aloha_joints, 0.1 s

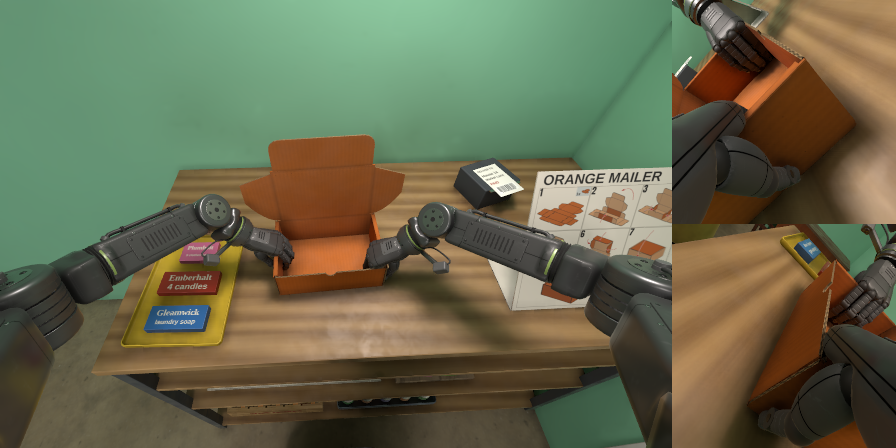R joints 55 41 -80 81 105 -51 -69, 491 -118 18, 0 6 -100, -2 100 6, 6, tips 13 22 105, 18 39 105, 4 42 104, -10 41 103, -23 41 92. L joints 58 34 -80 68 110 -55 -76, 531 116 20, 0 -7 -100, 2 100 -7, 6, tips 13 -40 104, 17 -59 105, 4 -58 105, -11 -57 102, -23 -72 92. Torso joints 804. Base. Head -3 49. Camera 131 -5 630, 65 -3 -76, -5 -100 0
[1.021, 0.601, -1.402, 1.194, 1.926, -0.959, -1.323, 0.07, 0.013, -0.040, 0.104, 0.017, -0.059, 0.105, 0.004, -0.058, 0.105, -0.011, -0.057, 0.102, -0.023, -0.072, 0.092, 0.968, 0.707, -1.400, 1.410, 1.839, -0.898, -1.202, 0.07, 0.013, 0.022, 0.105, 0.018, 0.039, 0.105, 0.004, 0.042, 0.104, -0.010, 0.041, 0.103, -0.023, 0.041, 0.092, 0.804, 0.000, 0.000, 0.000, -0.052, 0.861]

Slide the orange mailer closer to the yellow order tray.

[1.020, 0.601, -1.400, 1.194, 1.927, -0.960, -1.322, 0.00, 0.014, -0.052, 0.099, 0.017, -0.057, 0.104, 0.004, -0.056, 0.104, -0.011, -0.056, 0.102, -0.023, -0.071, 0.092, 0.969, 0.708, -1.399, 1.411, 1.840, -0.898, -1.201, 0.00, 0.013, 0.021, 0.105, 0.018, 0.040, 0.105, 0.004, 0.042, 0.103, -0.010, 0.042, 0.103, -0.023, 0.042, 0.092, 0.804, 0.000, 0.000, 0.000, -0.051, 0.861]
